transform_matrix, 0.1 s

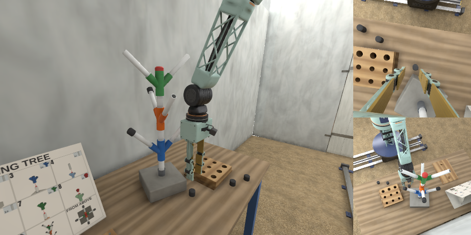R 864 -33 113, 0 1 -100, 0 100 1, 52. Camera 511 494 534, 63 -73 -27, -75 -66 1
matrix: -1.000 -0.002 -0.001 0.864 -0.002 1.000 0.011 -0.033 0.001 0.011 -1.000 0.113; gripper: 0.052

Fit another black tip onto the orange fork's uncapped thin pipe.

matrix: -1.000 0.002 0.003 0.862 0.002 1.000 0.003 -0.018 -0.003 0.003 -1.000 0.080
